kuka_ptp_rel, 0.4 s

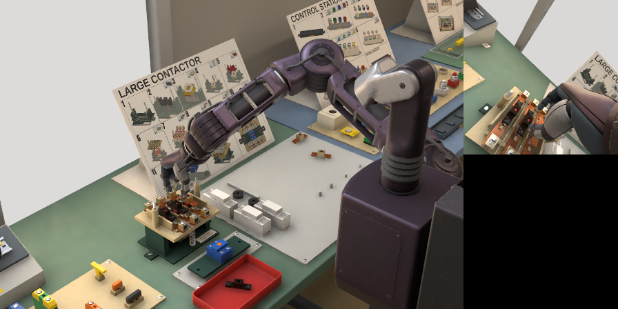R joints 117 10 -118 96 77 -63 92, 539 52 125, -1 0 -100, 100 -1 -1, 18, tips 12 18 104, 13 60 106, 5 37 62, -8 34 55, -18 34 49. Torso joints 606. Base. Camera -394 896 979, 58 -63 -52, -74 -67 -1

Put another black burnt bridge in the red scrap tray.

PTP_REL {A1 -1.49, A2 -0.12, A3 -0.94, A4 0.86, A5 -3.10, A6 0.91, A7 2.11}
GRIP(12.1)
SET_thumb({thumb_x -0.1, thumb_y 6.1, thumb_z 0.0})
SET_index({index_x 0.1, index_y -6.3, index_z 0.0})
SET_little({little_x 0.8, little_y -1.0, little_z 1.4})
